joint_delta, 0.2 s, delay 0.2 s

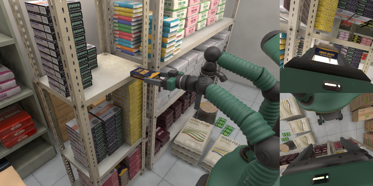R joints -5 0 13 72 0 108 17, 367 -103 887, 0 0 -100, 0 100 0, 110. L joints -17 -9 10 95 120 -30 -117, 576 59 1033, 98 0 -18, 0 100 0, 75. Torso joints 211. Base. Camera 118 731 1476, 52 -65 -55, -78 -62 0

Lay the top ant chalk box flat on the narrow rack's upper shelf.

L487551485393563474412498
